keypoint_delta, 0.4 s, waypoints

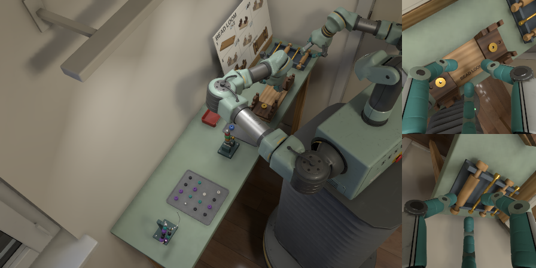R 365 1232 1240, -35 91 21, -77 -41 48, 43, tips 0 -30 147, 25 15 146, -26 15 146. L 171 1176 1028, -2 90 44, 53 -37 77, 42, tips 0 29 147, 25 -14 147, -25 -14 146. Base. Camera 1309, -9 83 55, 99 11 0

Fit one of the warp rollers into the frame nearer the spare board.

R484539507504502497497499501t500499500i500500500m500500500 L500499501504499502499503495t500500500i500500500m500500500 B500501500
